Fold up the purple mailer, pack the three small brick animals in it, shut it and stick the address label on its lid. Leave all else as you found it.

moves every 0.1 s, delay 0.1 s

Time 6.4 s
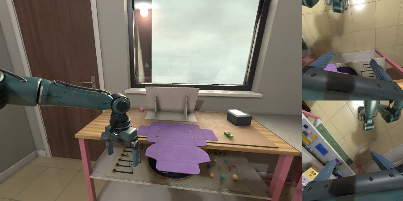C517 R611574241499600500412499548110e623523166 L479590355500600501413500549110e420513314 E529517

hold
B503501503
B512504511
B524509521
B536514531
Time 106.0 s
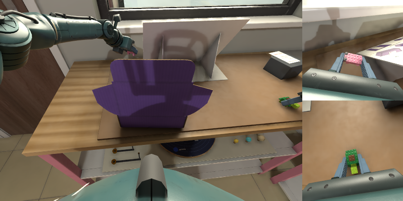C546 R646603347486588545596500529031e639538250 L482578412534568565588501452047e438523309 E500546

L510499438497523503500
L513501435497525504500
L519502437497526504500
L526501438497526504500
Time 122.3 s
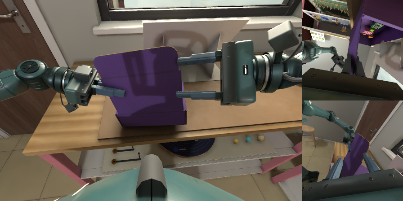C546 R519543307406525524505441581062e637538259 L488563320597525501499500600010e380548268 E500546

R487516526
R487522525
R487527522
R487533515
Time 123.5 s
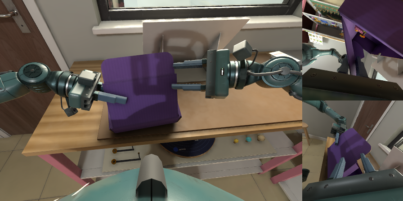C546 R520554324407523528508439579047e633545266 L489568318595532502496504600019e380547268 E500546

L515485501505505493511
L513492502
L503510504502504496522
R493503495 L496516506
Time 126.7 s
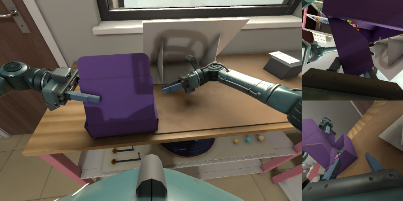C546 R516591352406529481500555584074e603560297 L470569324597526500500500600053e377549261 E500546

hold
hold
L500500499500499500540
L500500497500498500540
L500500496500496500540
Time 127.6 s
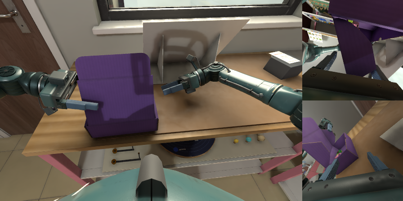C546 R516589350406529482499550586089e604560296 L470568322596526507493500600097e375547256 E500546

R506467477519497504500 L500499495500495500500
R505465473520496504500 L494498496
R502467471519496504500 L486498497
R499471467518497504500 L478497497
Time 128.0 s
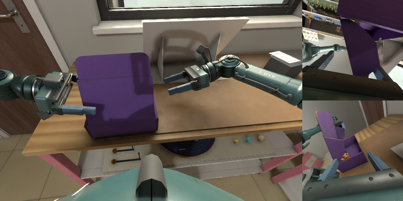C546 R518575340405528485492524597089e615555289 L468567320596526512487500599110e374545251 E500546

R497475466515497503500 L472496496
R496481471512497503500 L470495495
R497487479508498502500 L471495494500500499480
R499493489504499501500 L477495494
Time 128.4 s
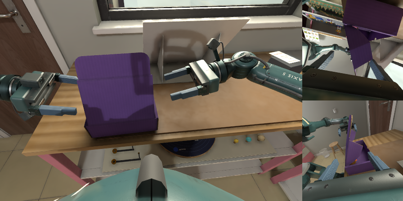C546 R518566328404527488488504599089e623553281 L457566318596526512487500599110e372542244 E500546

L485495494500500500500
L492498497
R500500499500499500500
L500500500
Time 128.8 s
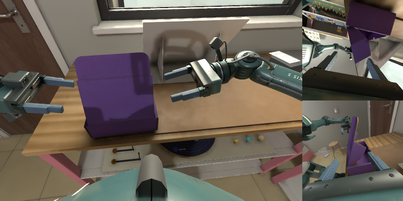C546 R517564325404526488488500599089e625552279 L450564316596526512487500599090e372539239 E500546

hold
hold
hold
R497502501494500499468 L501501501494500499468
R494503500487500499500 L502503502487500498500
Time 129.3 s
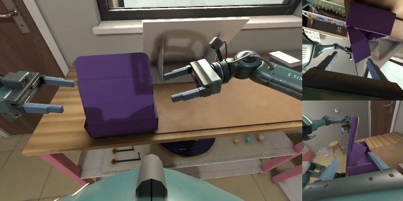C546 R517564324404526487487501599089e625552279 L450564316596526512487501599089e372539239 E500546

R493504500482500498500 L502504503482500498500
R492503500479500497500e492496511 L502504503479500498500
R491503500478500497500e491495512 L502504503478499498500
R491503500480500498500 L503504503481499498503
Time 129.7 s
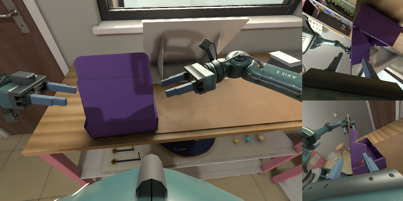C546 R514565324405525480487530595057e621552283 L451566317597525505487530595058e372541243 E500546

R488503501489500499503 L508502504489500498500
R484503502496500500505 L514502506496500499503
R483502503500500500500 L516502507
R483503502501500500493 L516502507500500500493
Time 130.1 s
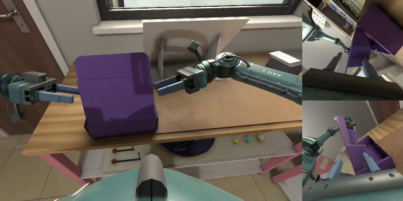C546 R508567325406523476488544589062e617552288 L455567319597523503487543589062e373544248 E500546

R483501500 L516501504
R483500497500500500474 L517500502500500500474
R483498494 L518498499
R484498493500500500470 L517498497501500500470
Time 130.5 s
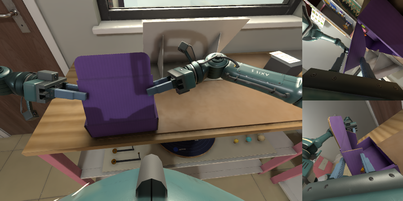C546 R502567325406523476487543589047e613553291 L461567321597523502487544589046e374547253 E500546

R488498494 L513498497
R492498495500500500490 L509498497500500500480
R495497497500500500489 L506497497
R497496498500500500481 L503497498500500500495
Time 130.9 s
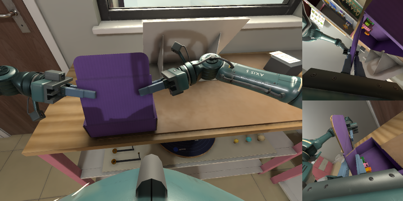C546 R496566322406523476487543589018e611553293 L467566320597523503487543589009e375547254 E500546

R499498499 L502498498500501500495
hold
R499502499 L502501497
L502502497
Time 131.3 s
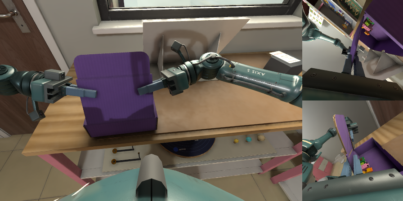C546 R496565321406523476488543589007e611552293 L468565320597524504485543589008e375547254 E500546

R499503499 L502503497
R500504498 L502503496
R500504496503499501500 L503503494503502500500
R501503495507499502500 L503502492507502501500
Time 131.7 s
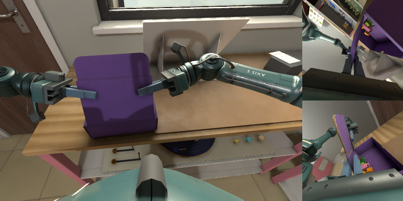C546 R496566321406524476488543589007e611552293 L468566319597524504486543589008e375547253 E500546

R501502493511499502500 L504501490511502501500
R501501492514499502500 L504500489513502502500
R501502490516499502500 L504501488515502502500
R501502489517499502500e508498493 L504502487516502502500
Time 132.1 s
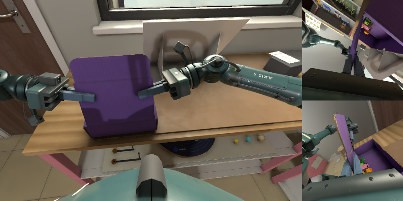C546 R496564317405525480487528595007e614552291 L468565315597525508485528595008e373545250 E500546

R501504489517499502500 L504503487516502503500
R501505491516499501500 L504504489515502503500
R501506493512499501500 L504505491511502503500
R500506495509499500500 L504506494508502502500
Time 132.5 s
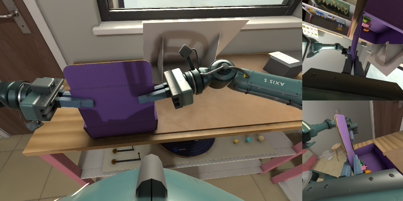C546 R497564312404525486487507599007e617551288 L469564311596525514484506599008e372542244 E500546

L503506497505502502500
R500507500503499499500
hold
hold
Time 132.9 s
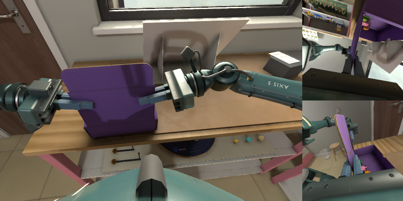C546 R497563311404525487487501599007e619552287 L469564309596525515484500599008e372540241 E500546

hold
R499504501 L503503500
R500502502 L503501500
R504501503501500499500 L507500502500503501500
R510501504501501499500 L513500504500504501500
R517501506501502499500 L520501508500505501500
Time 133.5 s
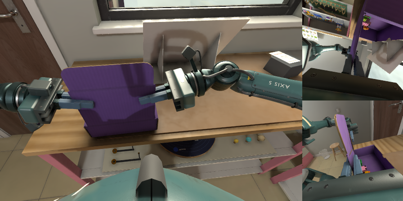C546 R498563311404525488488501599007e619551286 L470563310596525515485500599008e372541242 E500546

R522501508500502499500 L525501511500506501500e508515535
R527500510500503499500 L529501513500507501500
R530500511500504499500 L532501515500507501500
R530501511501504499500 L532501515500507501500
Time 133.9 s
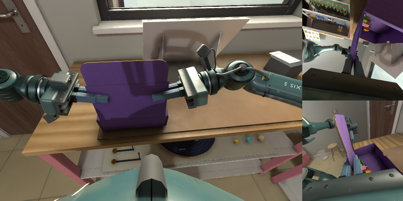C546 R507563315403525493493501600007e625551279 L479563315596526510490500599008e375547255 E500546

R528500511501504499500 L530501514500507501500
R522500508500503499500 L524501511500506500500
R515501505 L517502507500505500500
R507504503500500499500 L510504503
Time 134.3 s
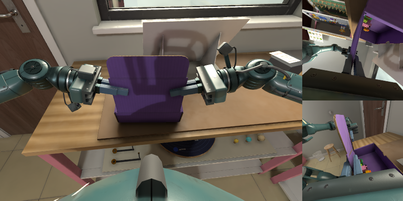C546 R519563320403525500500501600007e630550271 L491563321597525503497500600008e382552270 E500546

R502507501 L504507500
R500507500
L502507500
L502507500500502501500
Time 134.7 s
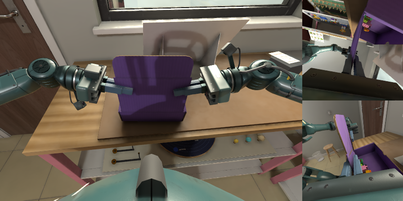C546 R521564321403525501501501600007e631551270 L493564323597525502498500600008e383553273 E500546

hold
hold
R500507503 L502507502
R500507505 L502507504
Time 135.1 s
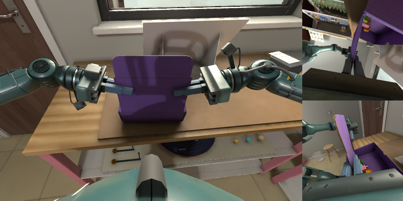C546 R521564320403525501501501600007e631551270 L493564323597525502498500600008e383553272 E500546

R500507507 L502507506
R500507506501499499511e498499504 L502507506
R498504504
R497497503501500500530
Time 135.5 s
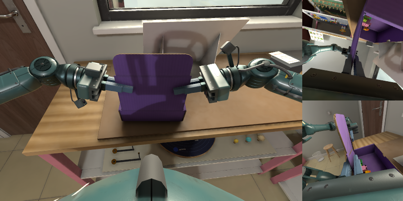C546 R521564322403525500501501600008e630551272 L493563324597525502498500600008e384553274 E500546

R502496505
R509498509500500500528
R518500511
R525500510
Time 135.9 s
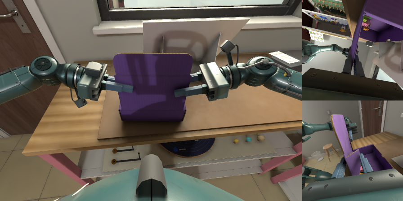C546 R522563324403526501501500600045e630550272 L493563324597525501498501600008e384553274 E500546

R530498504
R533495498501500499507
R529492491506500498500
R522488486513500497500
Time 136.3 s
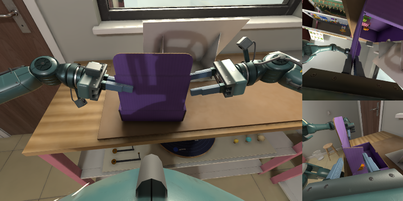C546 R535562326404526501501500600062e633549266 L493563324597525501498501600008e384553274 E500546

R511487477521500496500
R502486471527501496500
R497486469529501496500
R495486470528500497500
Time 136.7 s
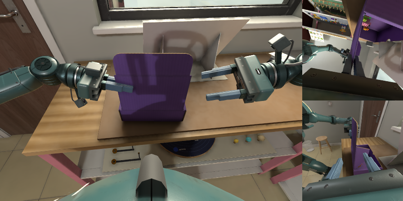C546 R540557317405530510501471596062e639543252 L493563324597525501498501600008e384553274 E500546

R485484479519500498500
R472483489510500499500
R464485497
R461487500500500500500e492504540
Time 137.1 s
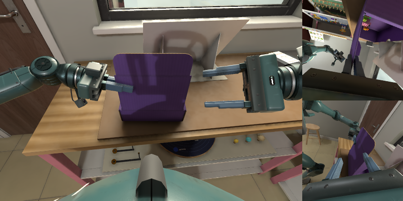C546 R534550307406528520500443582062e640540245 L493563324597525501498501600008e384553274 E500546

R460492501e489501543
R463496504
R477495514
R493494525
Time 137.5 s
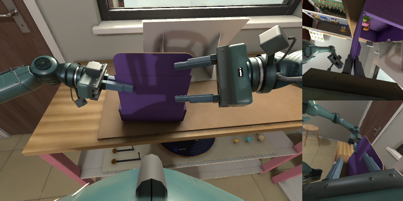C546 R518545306406528520500443582062e635541263 L493563324597525501498501600008e384553274 E500546

R501500530
R502507531
R502513531
R502517529
